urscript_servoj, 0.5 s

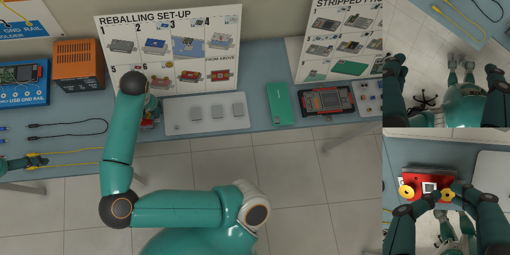R joints 165 -24 123 106 72 90 -111, 504 -162 53, 1 1 -100, -40 -92 -1, 14, tips 0 -16 145, 12 14 146, -12 16 146. L joints 164 70 -87 85 -54 115 -34, 469 194 274, 0 0 -100, 0 -100 0, 126, tips 0 75 145, 12 -74 147, -12 -74 147. Torso joints 277. Base. Camera 161 -96 987, 23 -16 -96, -58 -81 0
servoj([2.8813, -0.4132, 2.1425, 1.8478, 1.2509, 1.5752, -1.9400]) # right
rq_move(227) # right
set_thumb([0.000, -0.016, 0.145]) # right
set_index([0.012, 0.014, 0.146]) # right
set_middle([-0.012, 0.016, 0.146]) # right
servoj([2.8647, 1.2241, -1.5152, 1.4824, -0.9498, 2.0113, -0.5910]) # left
rq_move(0) # left
set_thumb([0.000, 0.075, 0.145]) # left
set_index([0.012, -0.074, 0.147]) # left
set_middle([-0.012, -0.074, 0.147]) # left
set_torso([0.277])
set_base([0.000, 0.000, 0.0000])

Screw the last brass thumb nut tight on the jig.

servoj([2.8626, -0.4181, 2.1176, 1.8458, 1.2639, 1.5850, -0.8496]) # right
rq_move(255) # right
set_thumb([0.000, 0.005, 0.134]) # right
set_index([0.012, -0.003, 0.138]) # right
set_middle([-0.012, -0.001, 0.139]) # right
servoj([2.8626, 1.2257, -1.5158, 1.4847, -0.9501, 2.0093, -0.5913]) # left
